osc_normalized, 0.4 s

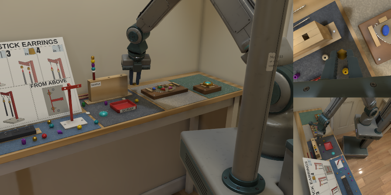R 591 296 76, 32 3 -95, 3 -100 -2, 16. Camera -543 446 455, 92 -16 -37, -17 -98 1

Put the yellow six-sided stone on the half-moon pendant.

[0.235, -0.547, 0.020, -0.013, -0.002, 0.035, 1.00]
